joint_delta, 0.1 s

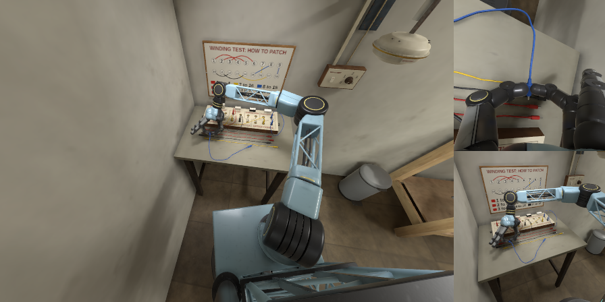R joints 33 83 86 92 -54 80 -36, 677 228 68, -37 34 -87, 6 94 34, 2, tips 0 -14 156, 30 108 170, 0 11 159, -30 105 172. Torso joints 445. Base. Camera 13 194 786, 58 -7 -81, -12 -99 0

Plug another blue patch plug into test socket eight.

R513521496437514500515498t500512493i500500500m500480487r500503498 B500500500
